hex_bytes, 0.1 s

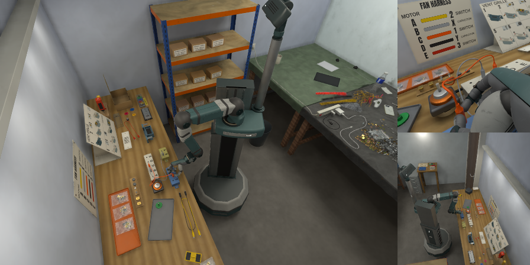R -182 1243 714, -30 57 -76, -94 -4 34, 3, tips 18 33 107, 19 55 109, 7 46 62. Base. Camera 1311, 0 75 67, 100 0 0

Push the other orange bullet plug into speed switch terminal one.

8027F383F8108097F3FFF800800800800800800800800800800800800
